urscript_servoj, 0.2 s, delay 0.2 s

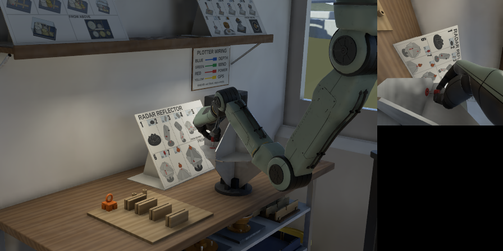R joints 73 24 99 -14 -69 -37, 218 -675 193, -45 -46 -76, 64 -76 8, 2, tips 19 40 149, 22 69 150, 8 54 76, -13 52 67. Torso joints 705. Base. Camera 745 990 651, -25 -94 -23, -97 25 2
servoj([1.2683, 0.4234, 1.7333, -0.2423, -1.2086, -0.6423])
rq_move(251)
set_thumb([0.019, 0.040, 0.149])
set_index([0.022, 0.069, 0.150])
set_middle([0.008, 0.054, 0.076])
set_ring([-0.013, 0.052, 0.067])
set_torso([0.705])
set_base([0.000, 0.000, 0.0000])

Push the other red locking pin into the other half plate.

servoj([1.2677, 0.4040, 1.7410, -0.2444, -1.1792, -0.6325])
rq_move(255)
set_thumb([0.023, 0.060, 0.142])
set_index([0.025, 0.051, 0.143])
set_base([0.000, 0.000, 0.0001])
